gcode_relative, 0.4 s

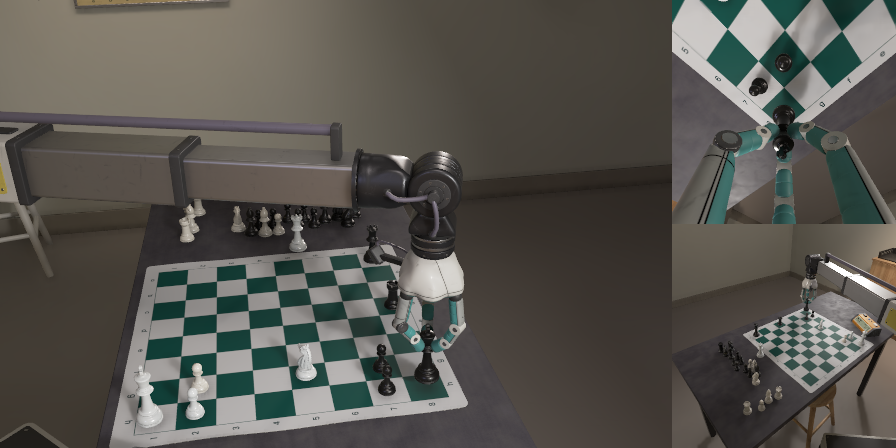R 424 -778 89, 0 0 -100, 87 -49 0, 12, tips 0 -15 146, 12 6 147, -12 7 146. Camera -313 -1170 690, 72 54 -45, 59 -81 -2

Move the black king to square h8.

G91 G1 X-0.1 Y-0.3 Z-21.2 A0.0 B0.0 C0.0 S0.0
